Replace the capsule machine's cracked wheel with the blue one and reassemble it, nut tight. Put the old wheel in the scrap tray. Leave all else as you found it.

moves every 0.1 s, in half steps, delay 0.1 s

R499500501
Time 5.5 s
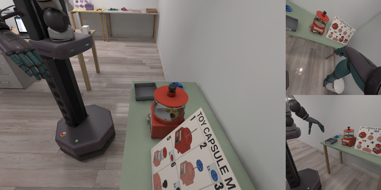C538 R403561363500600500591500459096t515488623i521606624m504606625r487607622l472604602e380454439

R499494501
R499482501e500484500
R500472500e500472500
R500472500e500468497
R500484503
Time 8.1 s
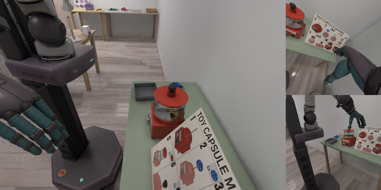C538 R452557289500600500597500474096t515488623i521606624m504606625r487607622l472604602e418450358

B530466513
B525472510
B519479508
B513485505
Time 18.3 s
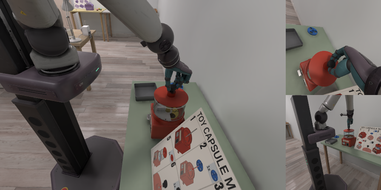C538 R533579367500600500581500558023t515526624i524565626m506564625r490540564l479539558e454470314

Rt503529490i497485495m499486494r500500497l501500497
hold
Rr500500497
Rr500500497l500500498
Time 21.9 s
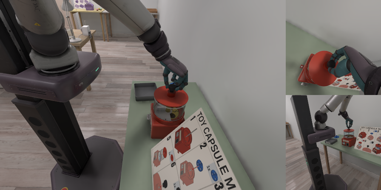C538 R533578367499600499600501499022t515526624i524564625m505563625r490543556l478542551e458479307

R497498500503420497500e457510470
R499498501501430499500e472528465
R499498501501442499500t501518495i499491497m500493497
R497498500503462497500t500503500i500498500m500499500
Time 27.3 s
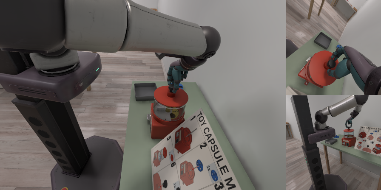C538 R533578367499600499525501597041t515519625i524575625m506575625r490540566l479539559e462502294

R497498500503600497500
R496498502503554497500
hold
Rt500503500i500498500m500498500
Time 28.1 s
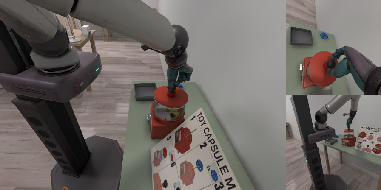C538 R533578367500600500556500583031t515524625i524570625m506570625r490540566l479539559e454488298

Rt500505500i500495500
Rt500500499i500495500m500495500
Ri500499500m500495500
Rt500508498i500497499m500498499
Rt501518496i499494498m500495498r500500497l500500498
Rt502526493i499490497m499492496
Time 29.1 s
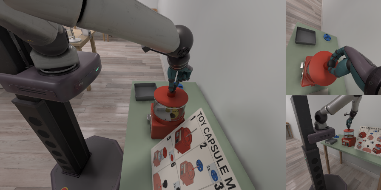C538 R533578367500600500521500598023t515527624i524566625m506565625r490540562l479539556e460502293

R499500501500366500500r500500497l500500498
R499500501500366500500
R499500501500366500500r500501497l500501498
R499500501500364500500
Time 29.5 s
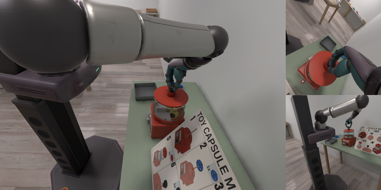C538 R533578367501600500451500587023t515527624i523566625m506565625r491540559l479540554e478514300

R499498501499364501500
R499500501497364500500r499501499l500501498e578480590
R499500501497366500500e558432600
R499498501497366500500e539394610
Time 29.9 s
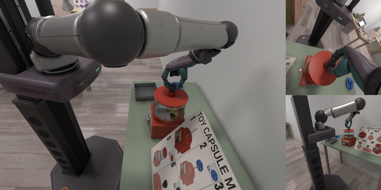C538 R533578368501600501403501522023t515528624i523566625m506565625r490541557l479541552e492511315

R500498500497366500500r500501499e520378614
R500498500500364500500e502384603
R499498499500364500500e488406577
R499498499500364500500t501522493i499487496r500502499
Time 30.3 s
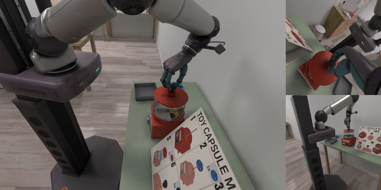C538 R532578368501600501418501443023t516528624i523567625m506566625r490542556l478541551e493491333

R500498497499366499500
R501498499499366499500
R501498499499366499500
R500498500499366499500
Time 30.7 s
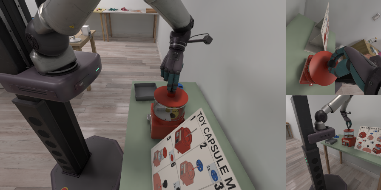C538 R533578368500600501487501401023t514528624i524566625m506566625r490543556l478541551e487482333

R500498500499366499500e432462447
R500498500499366499500
R500498500501366499500
R499498499501368499500t505523493i498490497e401488415
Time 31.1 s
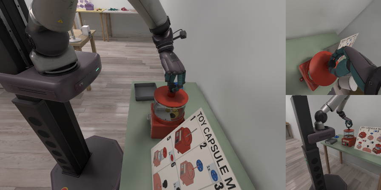C538 R533578367500600500565500424023t513527624i524565625m506566625r490543556l478541551e473476322

R499500499501372499500e405510405
R500500500501380499500e414524410
R500500500501392499500
R500500500501408499500e443516455
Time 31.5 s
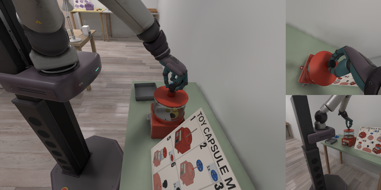C538 R532578367499600500600501492023t514527624i524565625m506565625r490543556l478541551e458478308

R500500500501424499500
R500500500501432499500e474530463
R500498500501442499500t503515496i499493498m500493498e483556447
R500498500504464498500t501504499i500498499m500498499
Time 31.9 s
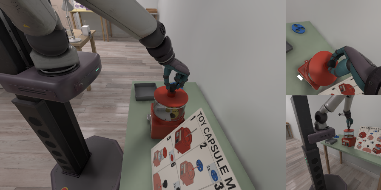C538 R532578367500600499592501540023t514527624i524565625m506565625r490543556l478541551e452482301

R500498500503484500500t500499500i500502500m500502500
Rt499497500i500503500m500504500
Rt499494500i500506500m500507500r500499501l500500501
R499500501t499492499i500507500m500508500r500498504l500499503
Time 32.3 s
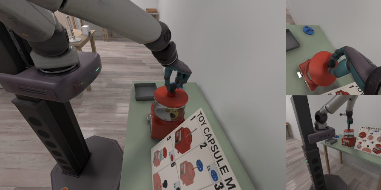C538 R533578367500600500586500550029t515524625i524568625m506568625r490543556l478541551e451486298

hold
Rt500498500r500498506l501498506
Rr500500504l500500504
Rr500500503l500500503
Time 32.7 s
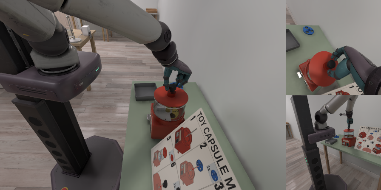C538 R533578367500600500587500550042t514518624i524574625m506575625r490541561l478540556e452486298

Rm501500500r500500502l500500502
Rr500500502
Rr500500502
Rr500500502l501500501
R497498500500506500500
R497500500500526500500r500499501
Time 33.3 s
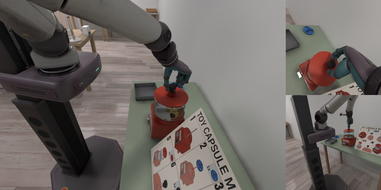C538 R533578367500600500587500550041t515519624i524574625m507575625r490541565l479539559e452486298

R497500500500548500500e513448546
R497498503500560500500
R499498501500568500500e527482530
R500498500500586500500
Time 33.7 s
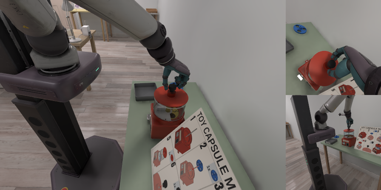C538 R532578367500600500597500524041t515519624i524574625m507575625r490540566l479540559e454478306

R500498500501602499500e567494546
R501496501500618497500
R499498501499628499500e600498578
R499498501499632499500
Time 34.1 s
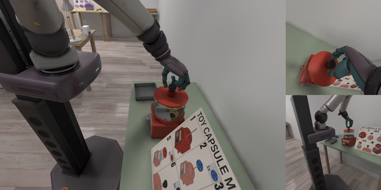C538 R533578367500600501592500461041t515519624i524574625m507575625r490540566l479540559e468477316

R496498502499634501500
R494498500499634501500e588530573
R494500500500634503500
R494500500500634503500
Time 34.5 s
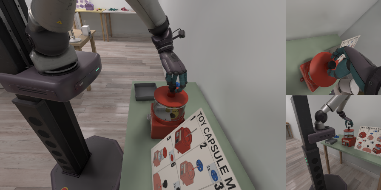C538 R533578367501600500534500406041t515519624i524574625m507575625r490540566l479540559e484481329

R496500502500636503500
R496500502500636503500
R496500502501634501500e534544506
R496500499501632501500
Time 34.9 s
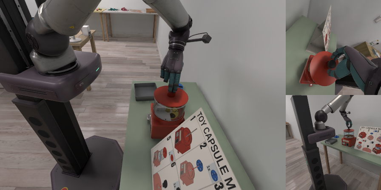C538 R533578368501600500452500412041t515519624i524574625m507575625r490540566l479540559e492488334

R497500497501632501500
R497498497501634501500
R499498499500634500500e487526448
R499498499501632499500
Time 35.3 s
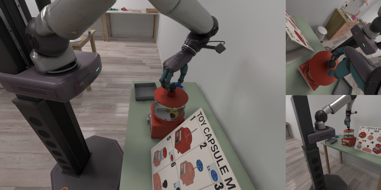C538 R533578368500600500403500476041t515519624i524574625m507575625r490540566l479540559e493493329

R499500499501632499500e460522419
R497500497501634499500e442540393
R496500499503634500500e426564373
R497498497503634500500e413578369
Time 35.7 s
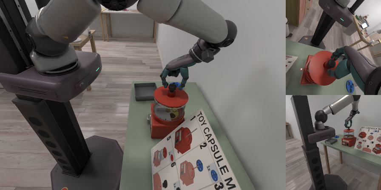C538 R533578368500600499417501556041t515519624i524574625m507575625r490540566l479540559e484499312

R499496499503634500500e398556386
R499496499501634499500e391528409
R499496501501634496500e391484439
R497496503501634496500
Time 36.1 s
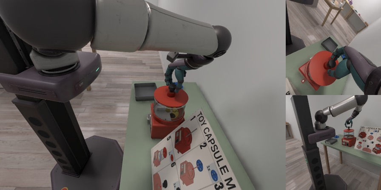C538 R533578367499600499485501599041t515519624i524574625m507575625r490540566l479540559e466505295

R497496503501630496500
R496498502503596497500
hold
R497500500500516497500
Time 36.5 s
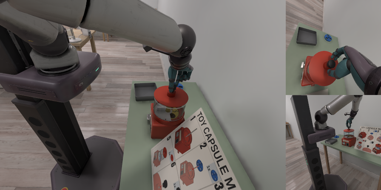C538 R533578367499600500553500584041t515519624i524575625m507575625r490540566l479540559e454488298

Rt500504500i500497500m500497500
Rt500505500i500496500m500496500
Rt500505500i500496500m500496500
Rt500505500i500496500m500496500
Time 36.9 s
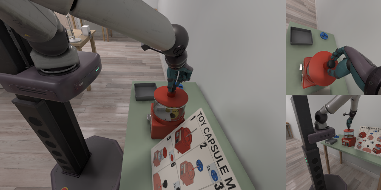C538 R533578367500600500556500583034t515522624i524572625m507572625r490540566l479540559e454487298

Rt500504500i500496500m500496500
Rt500504500i500496500m500496500
Rt500499500i500496500m500496500
Ri500496500m500496500
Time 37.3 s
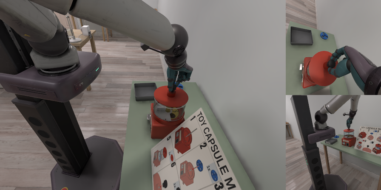C538 R533578367500600500556500583027t515524625i524566625m507566625r490540566l479540559e454487298

Rt500503499i499500500m499500500
Rt501513497i499496499m499496498r500500499l500500499
Rt502521495i499492498m499493497r500500497l500500497
Rt502524493i499489497m500490496
R499498501500496500500r500500497
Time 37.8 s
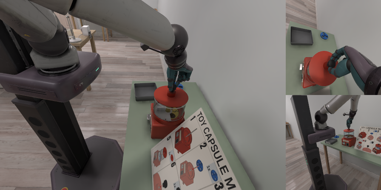C538 R532578367500600500556500583023t515527624i524566625m506565625r490540563l479540557e454487298

R500498503500462500500i498488496m500490496r500500497l501501498
R500498503500418500500l501501498
R499498501500384500500r500500497l500501498
R499498501500370500500
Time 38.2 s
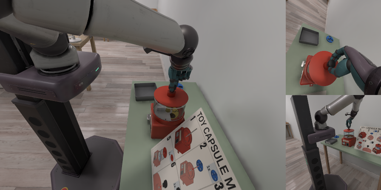C538 R533578367500600500519500598023t515527624i524566625m506565624r490540561l479541554e460502293

R499498501500366500500t502523493i498489497r500500497l500500498
R499498501500364500500
R499498501500364500500
R499498501499364501500r499501499l500501498
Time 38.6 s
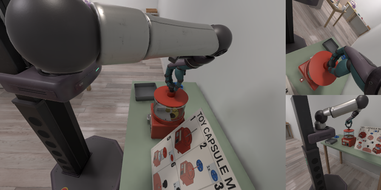C538 R533578367501600500432501574023t515528624i524566625m506565624r491540558l479541552e478514300

R499498501499366501500
R499498501499366501500e575484588
R499498501499366501500t501522493m500490497r500501499e557440596
R499498501497364500500e539402604
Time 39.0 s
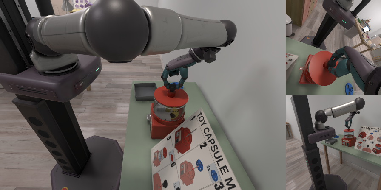C538 R533578368501600501401500510023t515528624i524566625m506565625r490541557l478542551e492511315

R499498501499364499500e518378609
R500498500499364499500r500502499e498372608
R499498499499366499500e485394583
R500498497497366500500
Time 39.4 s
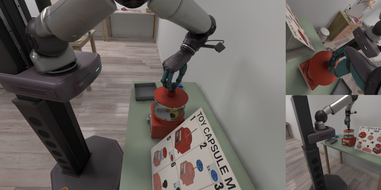C538 R532578368501600501426501433023t515528624i524566625m506565625r490543556l478542551e493490333

R500498497499366499500
R501498499500364500500
R501498499499366499500
R500498500499366499500
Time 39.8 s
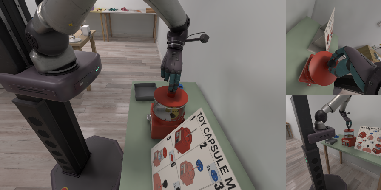C538 R532578367500600500500500400023t513528624i523566625m506566625r490543556l478542551e487481333

R500498500499366499500e429462445
R500498500501366499500
R500498500501366499500
R500498500501366499500e400488417
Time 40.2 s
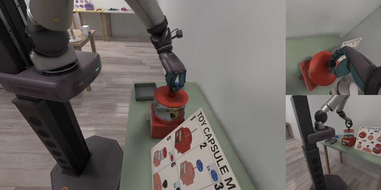C538 R533578367500600500574501433023t512527624i523565625m506565625r490543556l478542551e473475322

R499498499500372497500e404512407
R499498499501380499500e412524412
R499496499501394499500
R497496500501412499500e445514457
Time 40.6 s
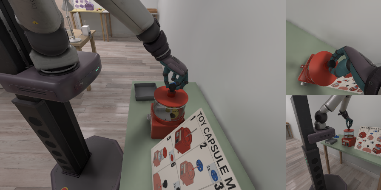C538 R532578367499600500600501502023t513527624i524565625m506565625r490543556l478542551e457477308

R499496499501426499500t504523493
R500496500501434499500e473538455
R500496500501444499500
R500496500501464499500
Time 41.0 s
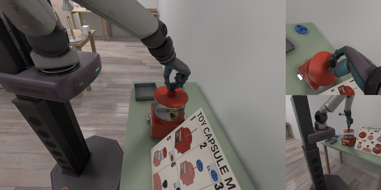C538 R533577367500600500590500543023t514527624i524565625m506565625r490543556l478542551e452483301

hold
hold
hold
hold
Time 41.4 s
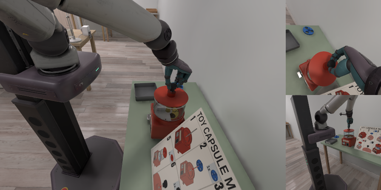C538 R533577367500600500587500550023t514527624i524565625m506565625r490543556l478542551e451486298

R499482501
R497468503
R496458510500502500500
R493464523500508500500
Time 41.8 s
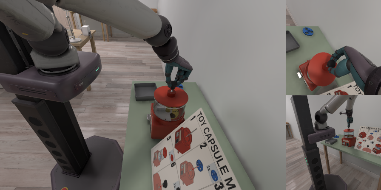C538 R533573368500600500587500549023t514527624i524565625m506565625r490543556l478542551e449485298

R489478549500518500500
R483496573500526500500e535420587
R480516592500532500500e559438590
R478530598499534499500e583474576
